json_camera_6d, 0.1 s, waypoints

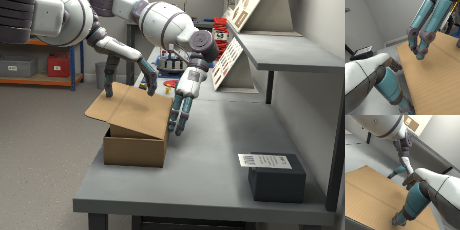R -127 -74 1369, 9 95 28, 99 -7 -8, 105, tips 21 -4 153, 30 121 155, 6 121 154. L 6 15 1399, -32 90 29, 1 -30 95, 119, tips 21 14 151, 29 -128 154, 6 -130 154. Base. Camera 1221, 4 -96 -29
{"right": {"position": [-0.127, -0.074, 1.369], "rotation": [0.058, -0.290, 0.955, 0.995, -0.066, -0.081], "gripper": 0.105, "thumb": [0.021, -0.004, 0.153], "index": [0.030, 0.121, 0.155], "middle": [0.006, 0.121, 0.154]}, "left": {"position": [0.006, 0.015, 1.399], "rotation": [-0.946, -0.312, -0.091, 0.009, -0.304, 0.953], "gripper": 0.119, "thumb": [0.021, 0.014, 0.151], "index": [0.029, -0.128, 0.154], "middle": [0.006, -0.130, 0.154]}, "base": [0.000, 0.000, 0.000]}

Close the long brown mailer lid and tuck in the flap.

{"right": {"position": [-0.139, -0.045, 1.377], "rotation": [0.058, -0.289, 0.955, 0.998, -0.017, -0.066], "gripper": 0.107, "thumb": [0.021, -0.008, 0.153], "index": [0.030, 0.121, 0.155], "middle": [0.006, 0.121, 0.154]}, "left": {"position": [0.005, 0.015, 1.399], "rotation": [-0.947, -0.310, -0.087, 0.012, -0.303, 0.953], "gripper": 0.119, "thumb": [0.021, 0.014, 0.151], "index": [0.030, -0.131, 0.153], "middle": [0.006, -0.130, 0.154]}, "base": [0.000, 0.000, 0.000]}
